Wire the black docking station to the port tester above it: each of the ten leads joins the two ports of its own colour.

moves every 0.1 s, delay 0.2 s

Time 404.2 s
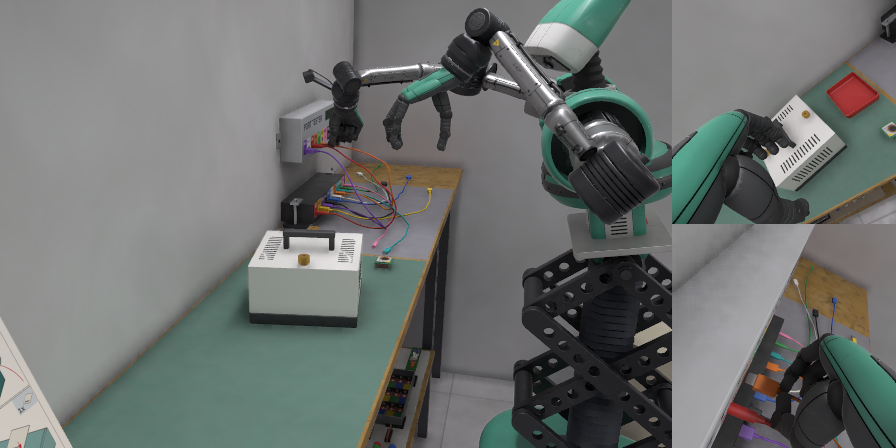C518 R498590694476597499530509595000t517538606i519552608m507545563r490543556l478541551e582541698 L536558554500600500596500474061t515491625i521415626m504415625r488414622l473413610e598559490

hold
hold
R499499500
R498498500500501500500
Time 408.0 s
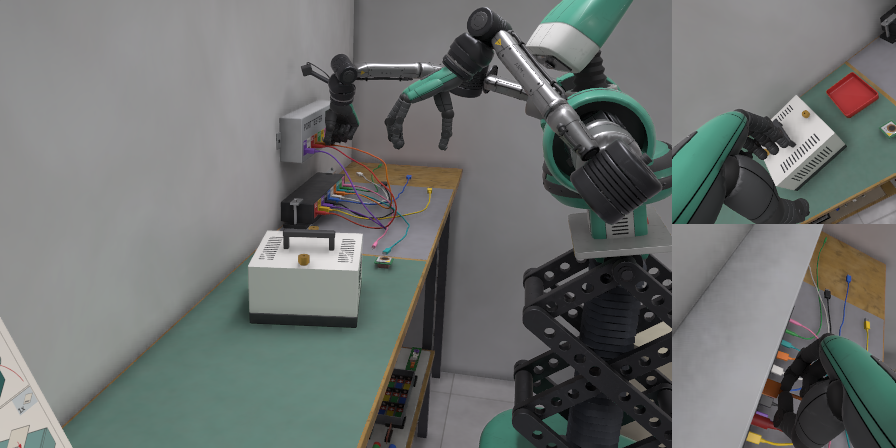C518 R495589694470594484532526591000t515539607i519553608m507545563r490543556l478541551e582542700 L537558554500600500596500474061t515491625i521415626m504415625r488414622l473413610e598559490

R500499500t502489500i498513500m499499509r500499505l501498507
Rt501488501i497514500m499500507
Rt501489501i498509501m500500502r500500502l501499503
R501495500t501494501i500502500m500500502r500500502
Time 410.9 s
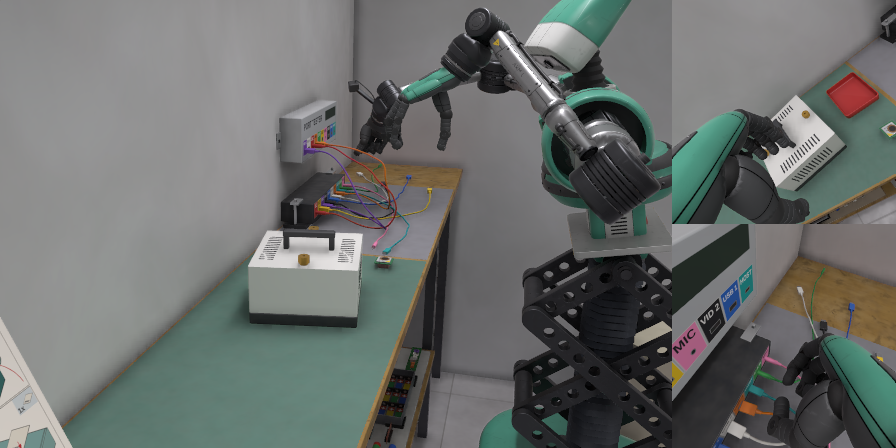C518 R514605717455589497519513597005t518532606i518562608m506543574r490540566l479539559e606545727 L536558554500600500596500474061t515491625i521415626m504415625r488414622l473413610e598559490

R492530493501501499500e485509490
R493522494
R495517495
R498508497
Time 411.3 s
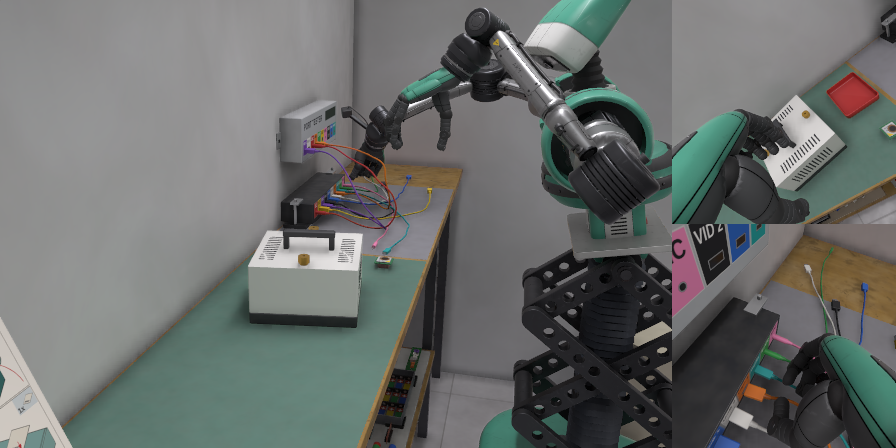C518 R510619715457590497521512597006t518532606i518562608m506543574r490540566l479539559e599549723 L536558554500600500596500474061t515491625i521415626m504415625r488414622l473413610e598559490

hold
R500499500
hold
R500500500500500499500
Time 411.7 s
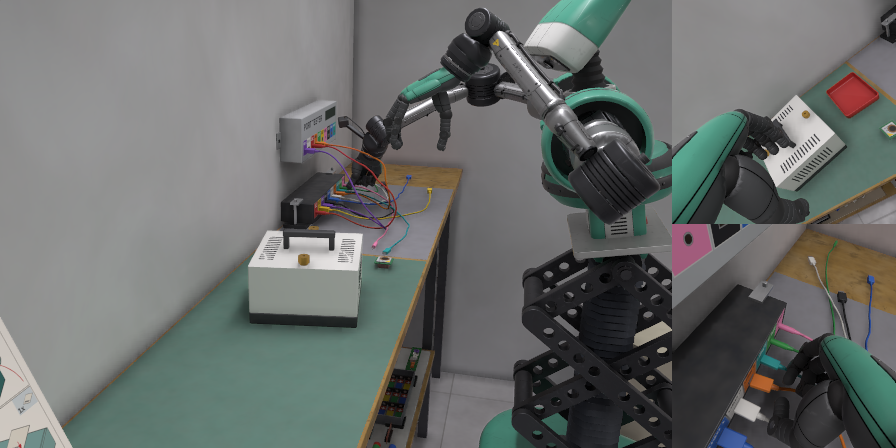C518 R509622714457590498521512597006t518532606i518562608m506543574r490540566l479539559e598550723 L536558554500600500596500474061t515491625i521415626m504415625r488414622l473413610e598559490

R500502502502501498500
R500505505503501498500
R499508506504501498500
R499510506504501498500
R499510503
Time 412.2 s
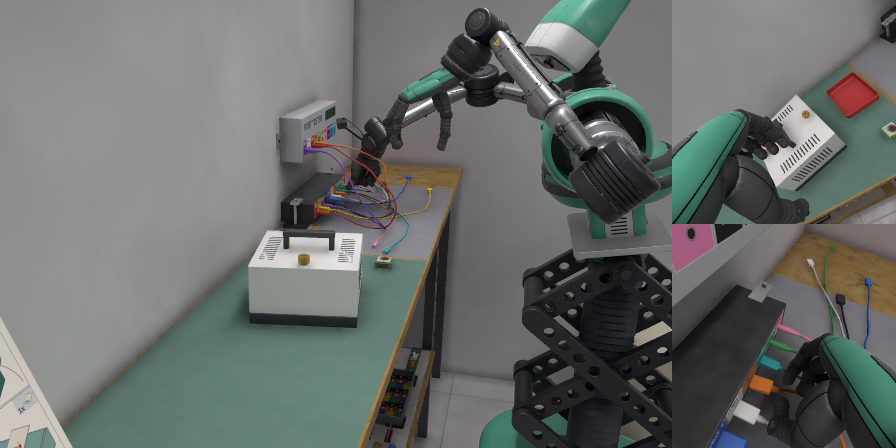C518 R509624715459591501522509597006t518532606i518562608m506543574r490540566l479539559e597551721 L536558554500600500596500474061t515491625i521415626m504415625r488414622l473413610e598559490

R499508502
R500504500
hold
hold
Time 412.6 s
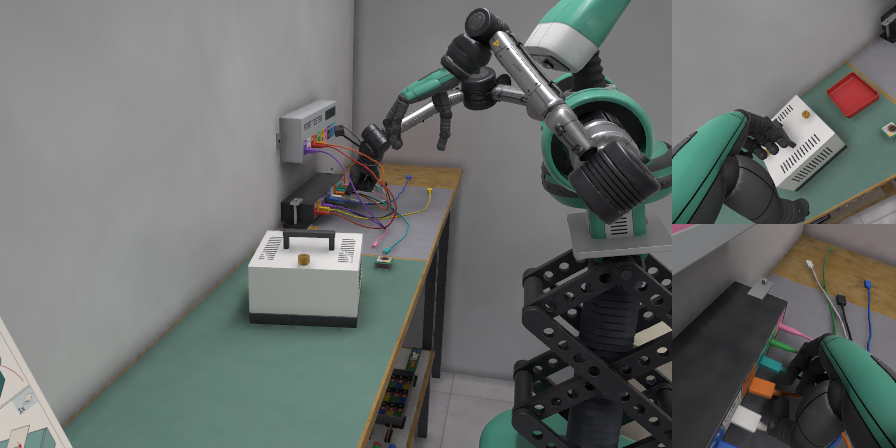C518 R509628717461592504523506597006t518532606i518562608m506543574r490540566l479539559e595553720 L536558554500600500596500474061t515491625i521415626m504415625r488414622l473413610e598559490

R500501500i499500500
Rt500503500i500497500
Rt500505500i500495500
hold
Ri501495500
hold
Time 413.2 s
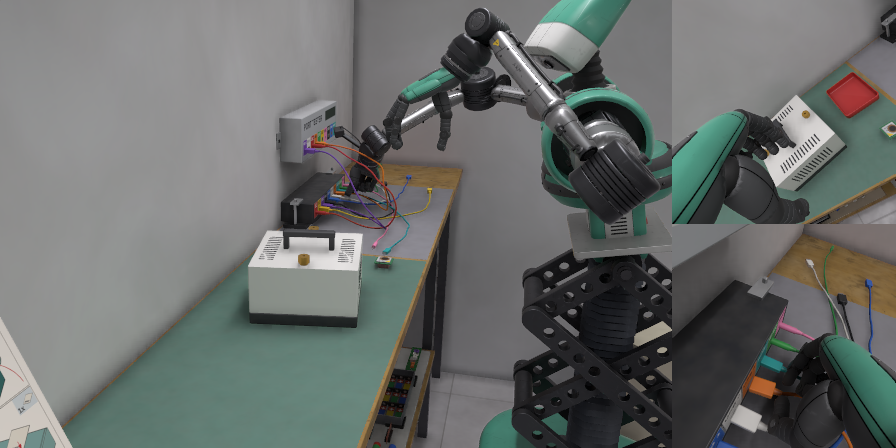C518 R509628717461592504523506597002t518535606i518560608m506543574r490540566l479539559e595553720 L536558554500600500596500474061t515491625i521415626m504415625r488414622l473413610e598559490

Rt500501500
Rt500499499i500497498
Rt501503497i501493496m500500498r500501498l500500498
Rt500499500i500498499m500500501r500501500l501500500
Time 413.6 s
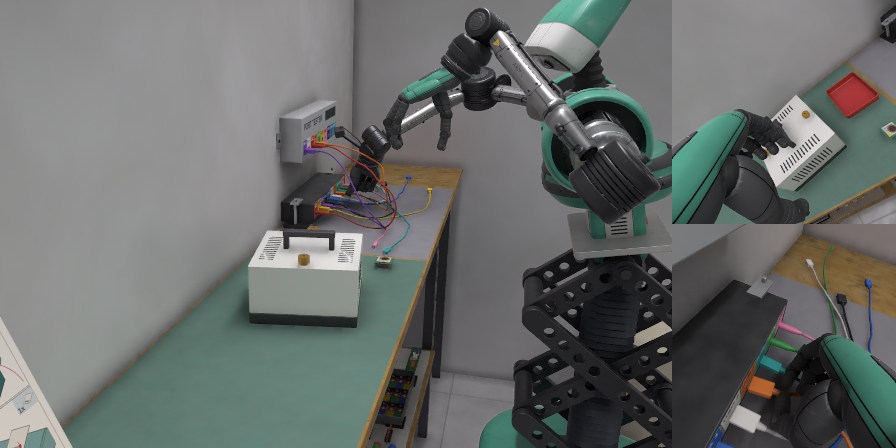C518 R509628717461592504523506597000t518537606i519558609m506543574r490540566l479539559e595553720 L536558554500600500596500474061t515491625i521415626m504415625r488414622l473413610e598559490

Rt501502499i501495498m500500499r500500499l500500499
Rt500502499m500500498r500500497l500500498
R497500499t500504498i501495498m500500497r500500497
R495500499t499499501i499502501m500500502r500500501l500500501
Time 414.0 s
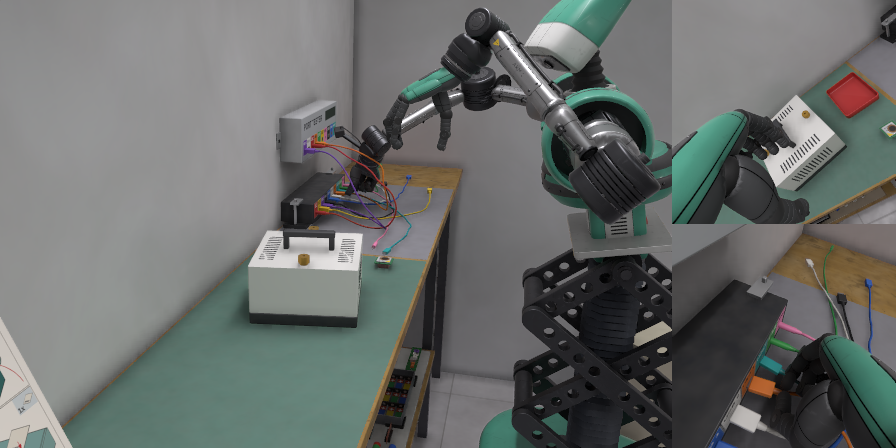C518 R509628717461592503523506597000t518538605i519555607m506543573r490540565l479539559e595553720 L536558554500600500596500474061t515491625i521415626m504415625r488414622l473413610e598559490

R493500499500502500500t499498503i499504502m500500502r500500502
R493501500500503500500l501499502
R493500500500503500500m500500501r500500501l501500501
R492500501500503500500m500500501r500500501
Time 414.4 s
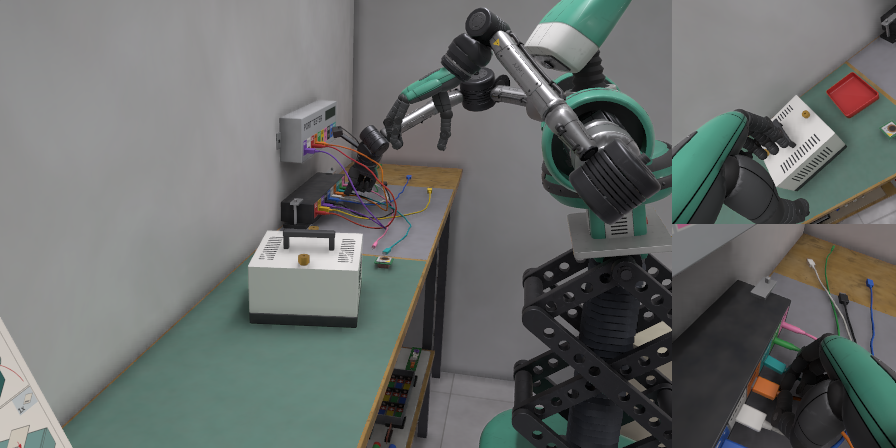C518 R508628716461592504525506597000t517538606i519555607m506543574r490540565l478539559e593554718 L536558554500600500596500474061t515491625i521415626m504415625r488414622l473413610e598559490

R492500501
Rt501500500i500499500
Ri500498500
hold
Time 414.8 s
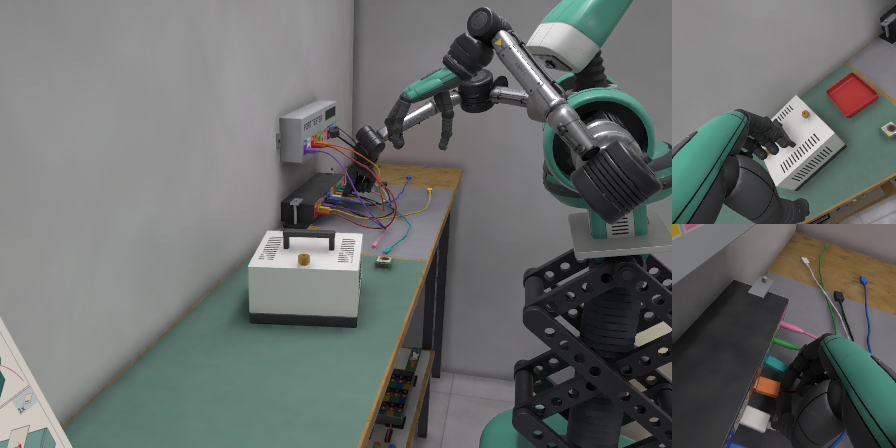C518 R507628716462592506528506596000t517538607i518558608m506543574r490540566l479539559e592554717 L537558554500600500596500473061t515491625i521415626m504415625r488414622l473413610e598559490

Rt500502499i500498499
R496500501501499499500t500504498i501495498m500500497r500500498l500500498
R499500501501498498500t501507496i502492496r500500497
R502500501502497497500t501507496i502492496m500500497l500500497
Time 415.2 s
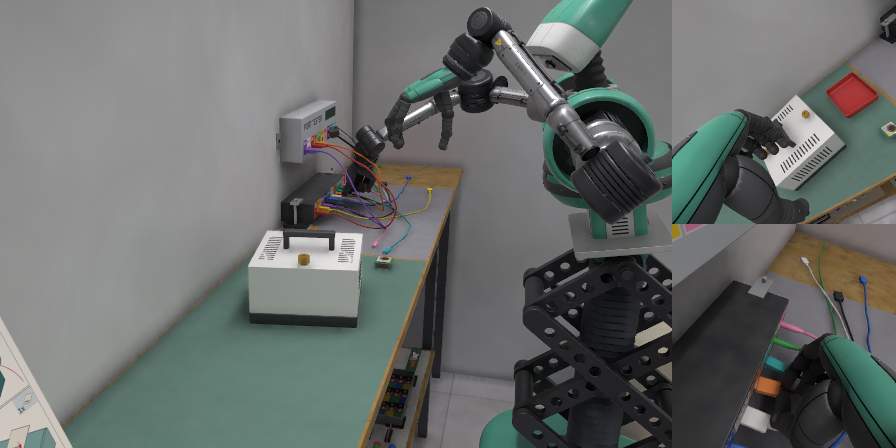C518 R507628716462592506528505596000t518539606i518558607m506543574r490540566l479539559e592554717 L537558554500600500596500474061t515491625i521415626m504415625r488414622l473413610e598559490

R504499500502497498500i501494497m500500497r500500497
R504499500501498498500t500501500i500497499m500500497r500500497l501501498
R503499501500499499500t499495503i499502502m500500503r500500502l500500502
R501499501m500499503r500499503l500499503
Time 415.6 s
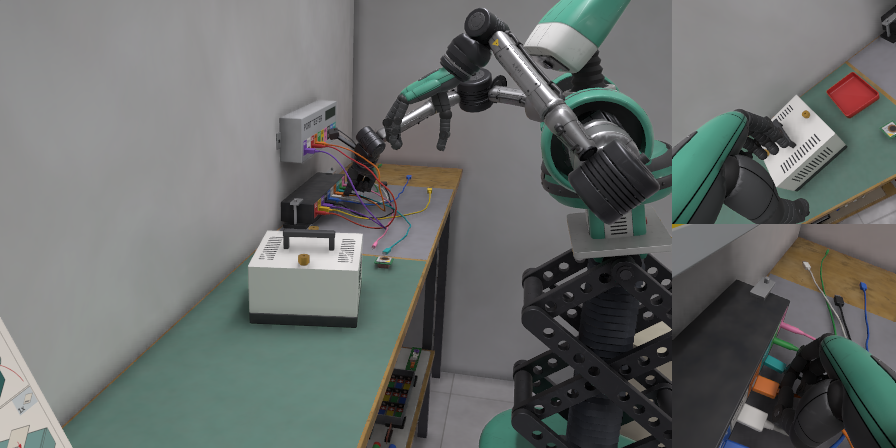C518 R508628716465593507525502597000t518543604i519554606m507543570r490540562l479540556e592553718 L536558554500600500596500474061t515491625i521415626m504415625r488414622l473413610e598559490

Rm500500504
Rt500498501r500500502l500500502
R500499500
R501495500
R502490499
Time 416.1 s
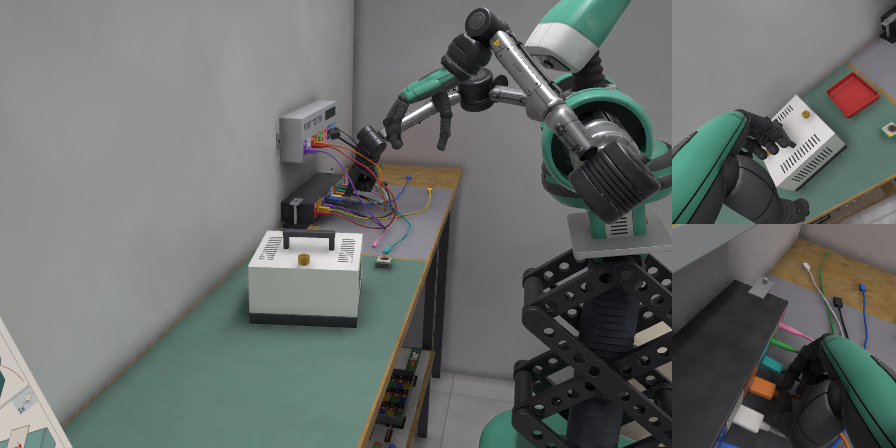C518 R509628717465593506525502597000t517539606i519556608m507543573r490540565l479539559e593553718 L536558554500600500596500474061t515491625i521415626m504415625r488414622l473413610e598559490

R504484496498499503500
R506481494496499505500
R506483494495499505500
R505489495496499503500
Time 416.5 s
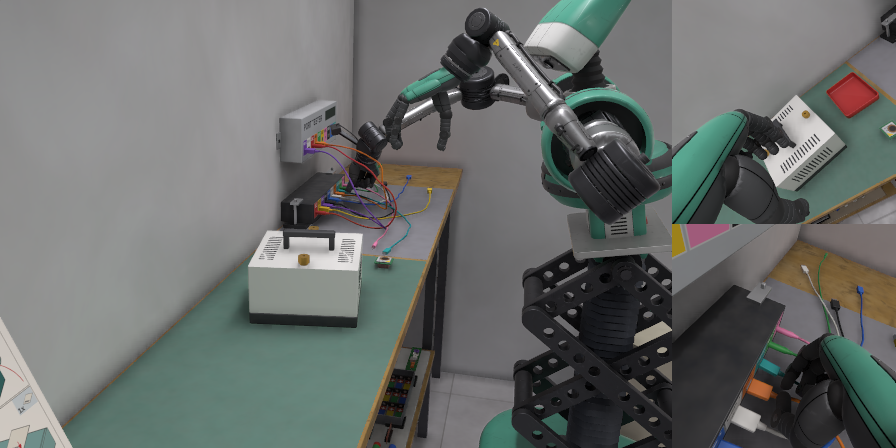C518 R509623715462593505524505597000t517538606i519556608m507543574r490540566l479539560e596550721 L536558554500600500596500474061t515491625i521415626m504415625r488414622l473413610e598559490

hold
R500498499
hold
hold
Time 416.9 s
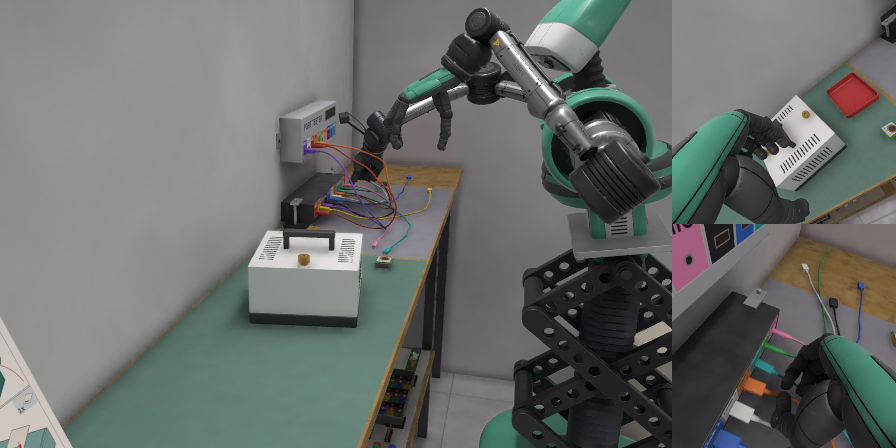C518 R511619714459591500523510597000t517538606i519556608m507543574r490540566l479539560e599549723 L536558554500600500596500474061t515491625i521415626m504415625r488414622l473413610e598559490

hold
hold
hold
Rt496497507i502494501
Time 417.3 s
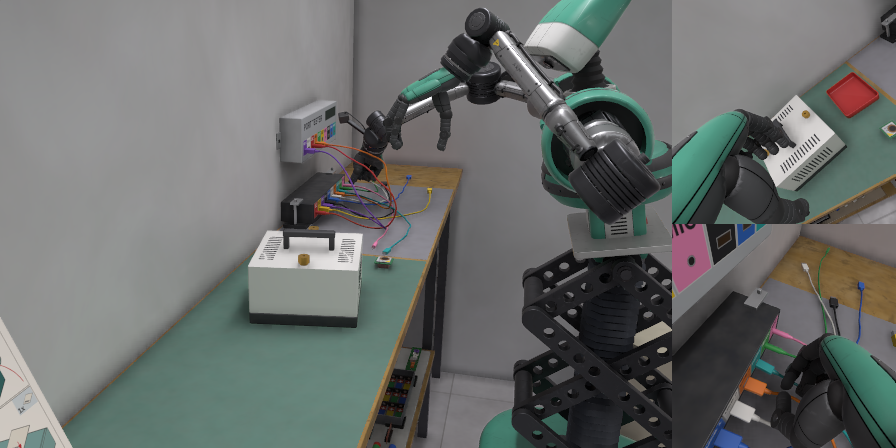C518 R511619714459591500523510597000t517538606i519556608m507543574r490540566l479539560e599549723 L536558554500600500596500474061t515491625i521415626m504415625r488414622l473413610e598559490

Rt496508507
Rt496507507i501494501
Rt497504506i500494500
Rt498499505i500494500
Rt498498504i500494500
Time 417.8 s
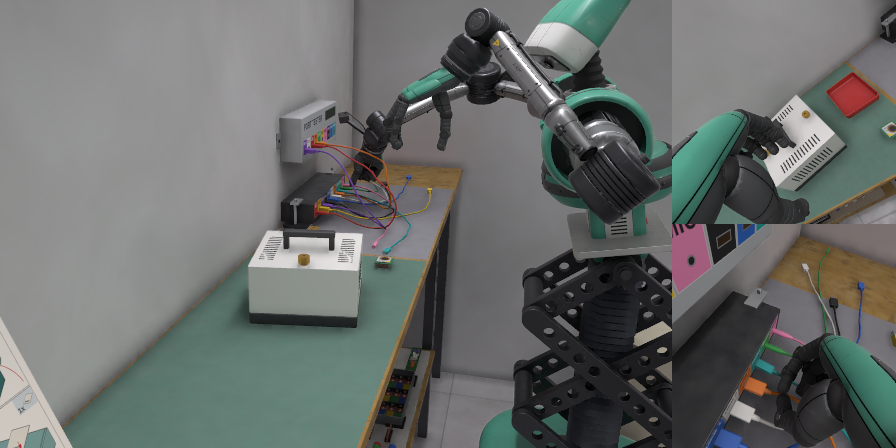C518 R511619714459591500523510597000t513542615i520552610m507543574r490540566l479539560e599549723 L536558554500600500596500474061t515491625i521415626m504415625r488414622l473413610e598559490

Rt499499503i500496501
Rt500499503i500498502
Rt500499502i500500502
Rt500498502i500501503
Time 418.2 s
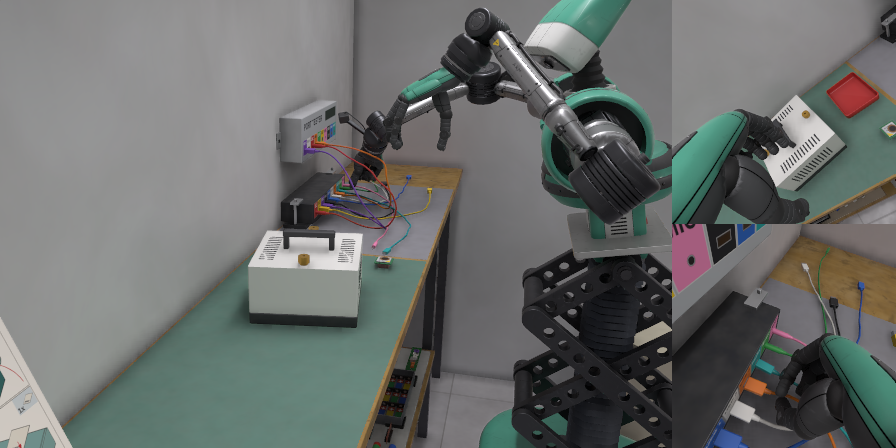C518 R511619714459591500523510597000t510538620i520547612m507543574r490540566l479539560e599549723 L536558554500600500596500474061t515491625i521415626m504415625r488414622l473413610e598559490

Ri500502503
Rt499497501i500502503
Rt498487501i500495500
Rt499497501i500505504
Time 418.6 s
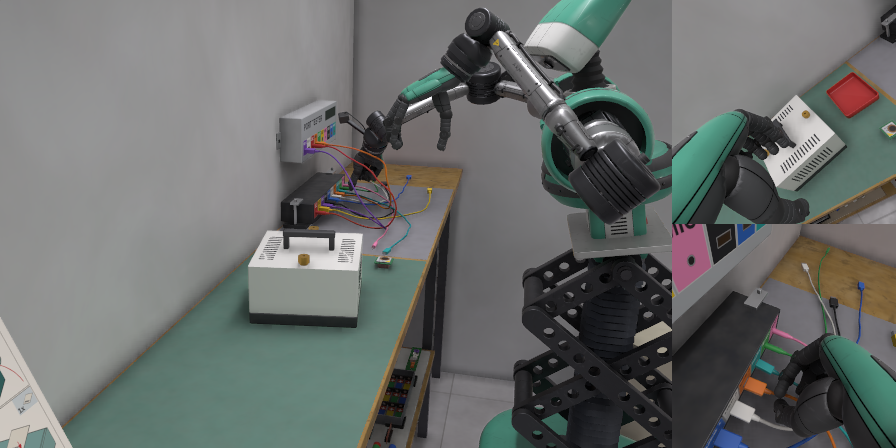C518 R511619714459591500523510597000t510536623i520548616m507543574r490540566l479539560e599549723 L536558554500600500596500474061t515491625i521415626m504415625r488414622l473413610e598559490

Ri501506504
Ri500509505
Rt500502500i500506503
Ri500505503
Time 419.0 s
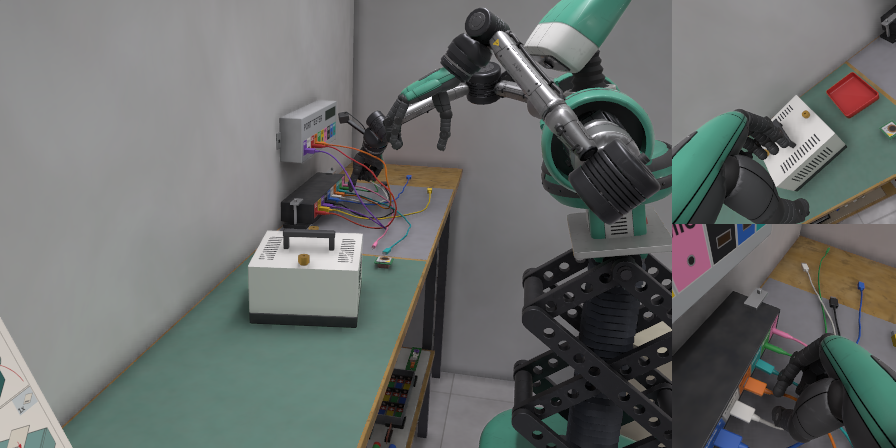C518 R511619714459591500523510597001t509532624i521552620m507543574r490540566l479539560e599549723 L536558554500600500596500474061t515491625i521415626m504415625r488414622l473413610e598559490

Ri500504503
Ri500503502
Ri500504502
hold
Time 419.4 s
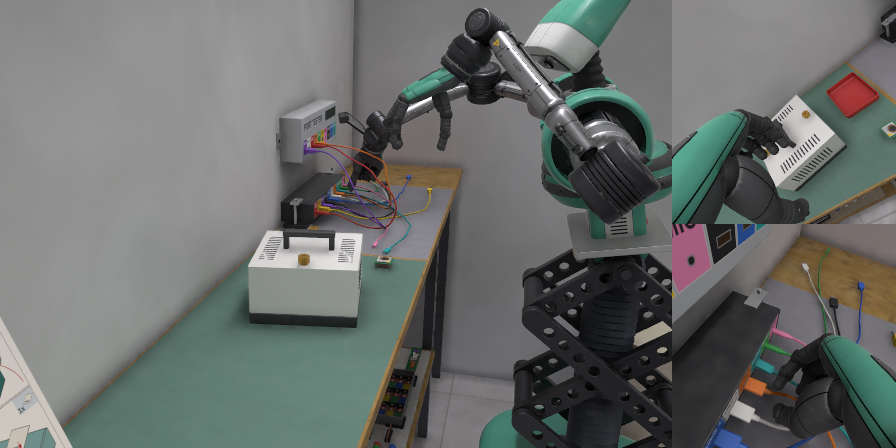C518 R511619714459591500523510597004t509533624i521561625m507543574r490540566l479539560e599549723 L536558554500600500596500474061t515491625i521415626m504415625r488414622l473413610e598559490

hold
Rt500499500i500503501
Rt501489502i500513503
Rt503474503i498528503
Rt505462500i495537498
Rt505465497i495531495
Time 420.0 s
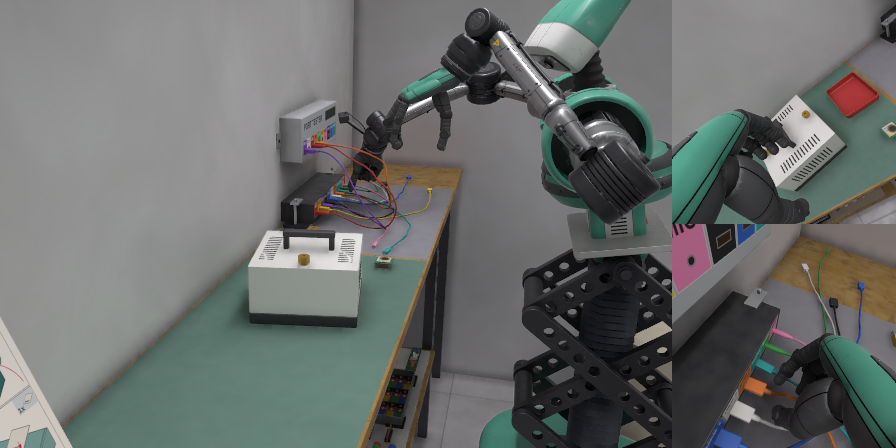C518 R511619714459591500523510597021t510523626i521575628m507543574r490540566l479539560e599549723 L536558554500600500596500474061t515491625i521415626m504415625r488414622l473413610e598559490

hold
hold
hold
hold
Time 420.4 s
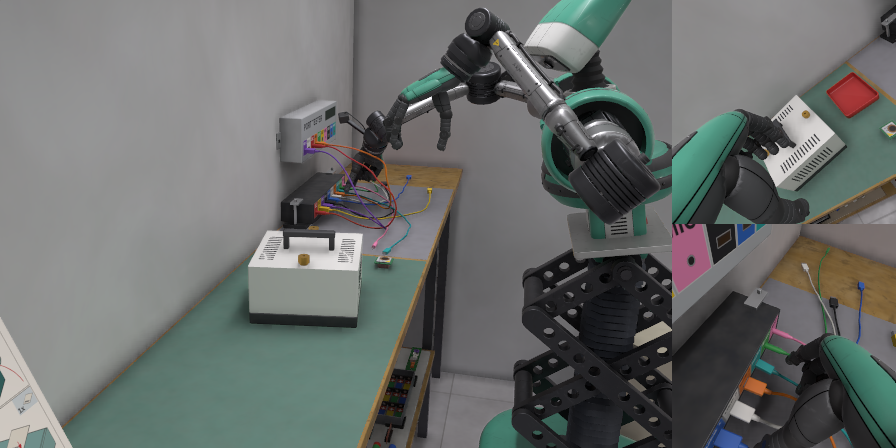C518 R511619714459591500523510597068t515489623i516601625m507543574r490540566l479539560e599549723 L536558554500600500596500474061t515491625i521415626m504415625r488414622l473413610e598559490

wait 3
R500500501t500508501i499498500
R500501501t500514501i499492500
R500501501499501501500t500517501i499490500
Rt500514500i500493499
R500500500t500514500i500492499
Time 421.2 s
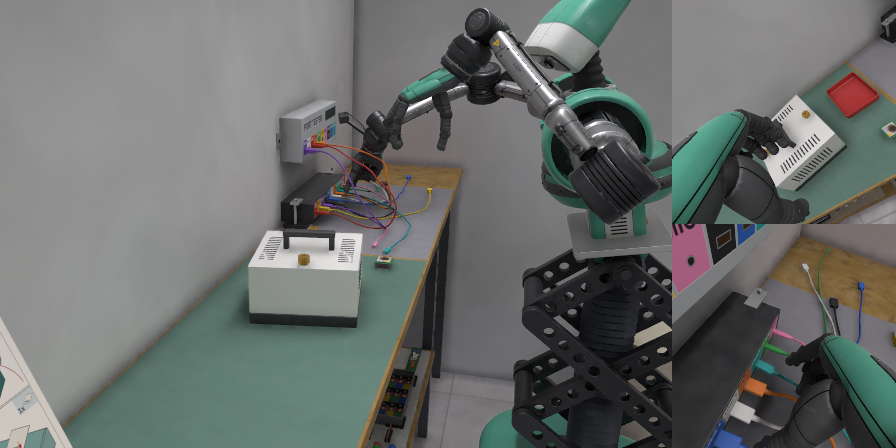C518 R511619714459591500523510597056t515498624i515595626m507543574r490540566l479539560e599549723 L536558554500600500596500474061t515491625i521415626m504415625r488414622l473413610e598559490

R500500500t500514500i500489500
R500500501t500513500i500488500
R500501501t500511500i500488500
Rt500509500i500488500
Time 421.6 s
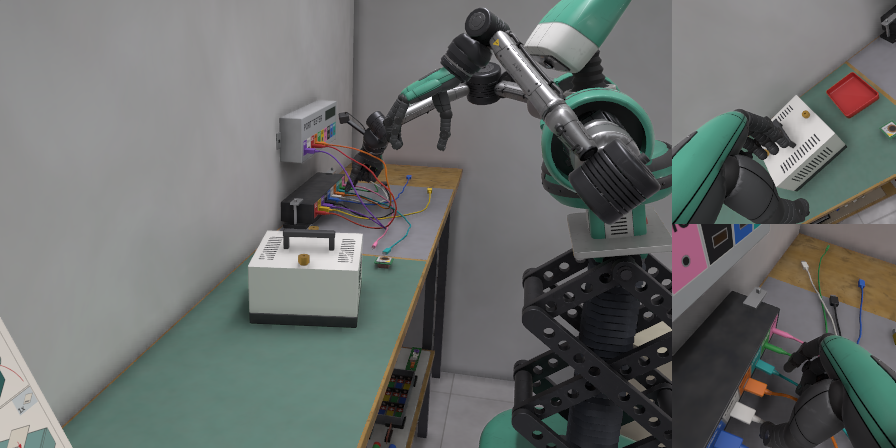C518 R511619714458591500523511597034t515515624i515584625m507543574r490540566l479539560e599550723 L536558554500600500596500474061t515491625i521415626m504415625r488414622l473413610e598559490

R499500501t500508500i500488500
R499500501t500508500i500488500
Rt500503500i500494500
Rt501507498i502491498m500500499r500500499l500500499
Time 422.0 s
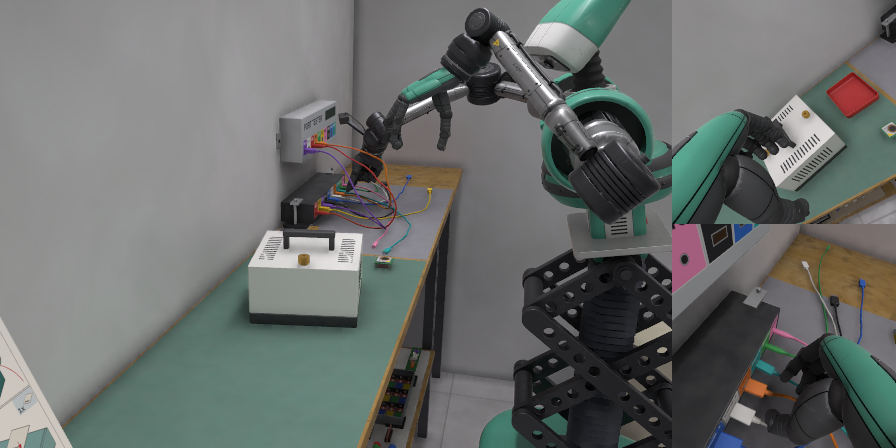C518 R510620714458591500523511597015t515526624i515569625m507543574r490540566l479539560e599550723 L536558554500600500596500474061t515491625i521415626m504415625r488414622l473413610e598559490

R500500500499501500500t500499500i500498500m500500501r500500501l501500500
R500500501t500502500i500497500
Rr500500501
R500500501t500503500
